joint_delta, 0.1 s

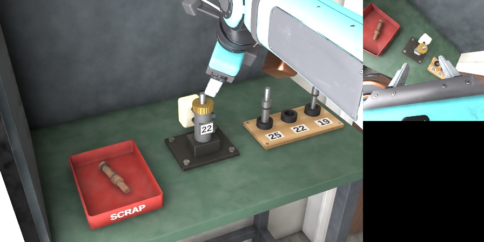R joints -8 -19 110 0 53 124, 588 74 1071, 58 8 -81, 74 -46 49, 76. Camera -114 244 1453, 82 -11 -56, -16 -99 -3

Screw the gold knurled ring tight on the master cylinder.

done
